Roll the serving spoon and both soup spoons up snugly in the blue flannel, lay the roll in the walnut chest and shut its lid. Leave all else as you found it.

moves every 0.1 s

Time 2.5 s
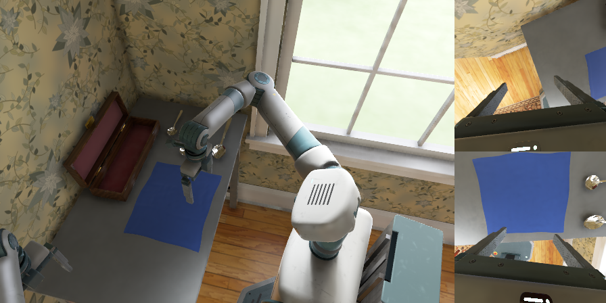C551 R481745413500600500543500590128e534688476 L389724317500600500543500590128e436670243

R507505521500511500460 L524510503500513500460
R513509545500522500460 L547520509500525500460
R519513565500530500460 L566527513500535500460
R521514570500533500460 L572528515500538500460e496511500
R521515569501533500460 L572530514500539499460e495509505
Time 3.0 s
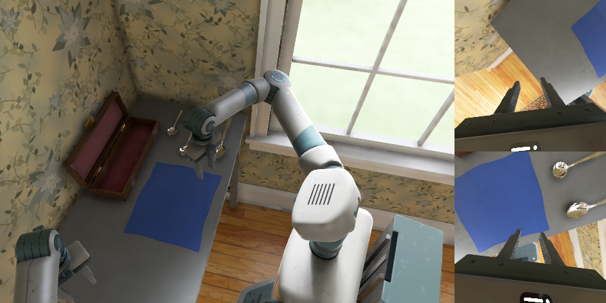C551 R486749431500600499567500574051e550692484 L407731322499600499570501571055e437673239

R519515569501533500479 L571531513501540499481e494508510
R519514569501533500500 L571531513501540498500
R519514569501533500500 L572530513500540499500
R520514569501534500500 L572530514500539499500
R520514570501533500500e541512505 L572530514500539499500
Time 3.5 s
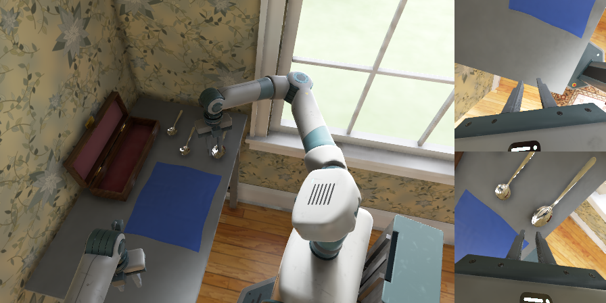C551 R493755461500600499594500535030e572698489 L436744328499600500598501522036e435676240

R520514570501533500500e536510503 L572530514500539498500
R520514569501533500500e528507501 L569528513500538498500
R520515569501533500500 L550521509500527499500e489506538
R518513565501532500500 L527511504500515499500e493503527
R513508546501523500500 Le495501516
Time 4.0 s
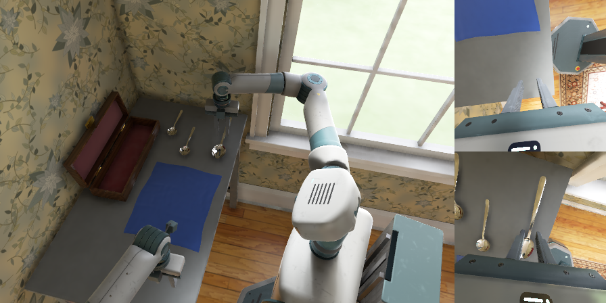C551 R501761493500600499599499483030e586700490 L460753334499600499597500476036e431678251

R507504523
R502501506
hold
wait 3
L501501498
R500499496
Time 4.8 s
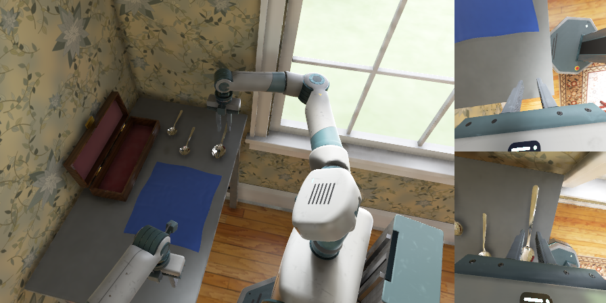C551 R502762497500600500597500477030e588700490 L460753334500600499597500476036e431679252

L501501497
R500499496
hold
hold
hold
R500513497
